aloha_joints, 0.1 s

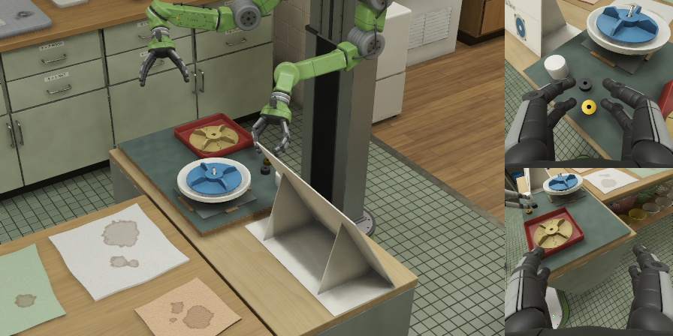R joints 21 -26 67 62 91 -114 55, 516 -147 155, 36 73 -59, 88 -48 -5, 126, tips 18 -74 147, 18 74 147, -18 74 147, -18 -74 147. L joints -4 -61 55 95 -25 -62 163, 414 307 77, 63 48 -61, 61 -79 0, 39, tips 18 28 146, 18 -27 147, -18 -28 147, -18 27 147. Torso joints 739. Base. Camera 1586 1968 1353, -47 -69 -55, -83 56 0
[-0.067, -1.066, 0.962, 1.657, -0.430, -1.076, 2.837, 0.31, 0.018, 0.028, 0.146, 0.018, -0.027, 0.147, -0.018, -0.028, 0.147, -0.018, 0.027, 0.147, 0.363, -0.453, 1.166, 1.084, 1.595, -1.991, 0.959, 1.00, 0.018, -0.074, 0.147, 0.018, 0.074, 0.147, -0.018, 0.074, 0.147, -0.018, -0.074, 0.147, 0.739, 0.000, 0.000, 0.000]

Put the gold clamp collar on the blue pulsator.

[-0.069, -1.028, 0.916, 1.610, -0.474, -1.031, 2.871, 0.27, 0.018, 0.027, 0.146, 0.018, -0.025, 0.147, -0.018, -0.026, 0.147, -0.018, 0.025, 0.147, 0.363, -0.453, 1.166, 1.084, 1.595, -1.991, 0.959, 1.00, 0.018, -0.074, 0.147, 0.018, 0.074, 0.147, -0.018, 0.074, 0.147, -0.018, -0.074, 0.147, 0.739, 0.000, 0.000, 0.000]
